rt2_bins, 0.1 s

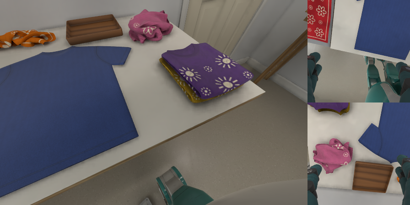R 574 -203 1077, 0 0 -100, 0 100 0, 126, tips 0 -75 146, 12 74 147, -12 74 147. L 365 245 1112, 0 1 -100, 0 -100 -1, 126, tips 0 75 145, 12 -74 147, -12 -74 147. Base. Head -34 55. Camera 168 -40 1033, 47 -32 -82, -56 -83 0

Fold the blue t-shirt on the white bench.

0 128 128 128 128 128 128 0 128 128 128 128 128 128 128 128 128 128 128 128 128 128 128 0 128 128 128 128 128 128 128 128 128 128 141 125 128 128
